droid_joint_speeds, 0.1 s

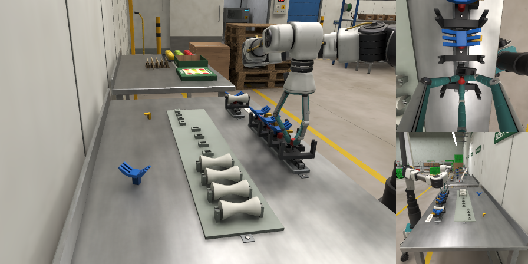R joints 78 56 -65 120 -91 104 114, 410 -184 76, -2 2 -100, -61 79 2, 12, tips 0 -13 199, 10 6 199, -11 6 199. Torso joints 291. Base. Camera 1128 384 438, -52 -77 -37, -84 55 2

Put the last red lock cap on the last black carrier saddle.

[-0.06, 0.01, -0.02, -0.07, 0.02, -0.04, -0.07, 1.00, 0.000, 0.000, 0.000, 0.008, -0.012, -0.002, 0.000, 0.000, 0.000, 0.000, 0.000, 0.000, 0.00]
